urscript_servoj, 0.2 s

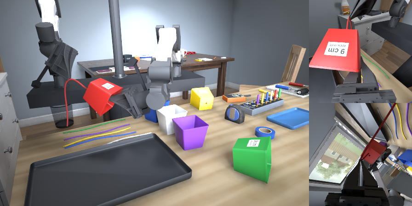R joints 3 -21 158 -29 62 -41, 410 -228 217, 82 51 -27, -57 64 -52, 2. L joints 28 69 51 55 20 99, 442 -97 142, -41 -84 -34, -91 41 7, 1. Camera 1145 -143 364, -90 26 -34, 29 96 -3
servoj([0.0541, -0.3730, 2.7524, -0.5043, 1.0896, -0.7172]) # right
rq_move(247) # right
servoj([0.4816, 1.2042, 0.8960, 0.9603, 0.3520, 1.7350]) # left
rq_move(252) # left

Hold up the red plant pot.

servoj([0.0546, -0.3713, 2.7510, -0.5049, 1.0900, -0.7172]) # right
rq_move(255) # right
rq_move(255) # left
